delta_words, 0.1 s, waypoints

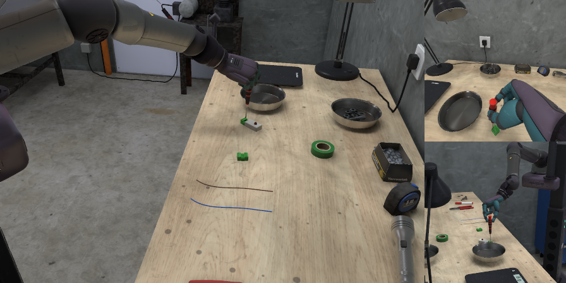R 112 490 1041, 25 82 51, 94 -8 -34, 4, tips 16 34 124, 15 61 125, 6 45 63, -10 43 56, -22 42 51. Camera 1526, 0 56 83, 100 -1 0

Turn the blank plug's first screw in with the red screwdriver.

R down 6 near 2 cw 11 close 4t502519494i503481493m500500499r501499500l501499501
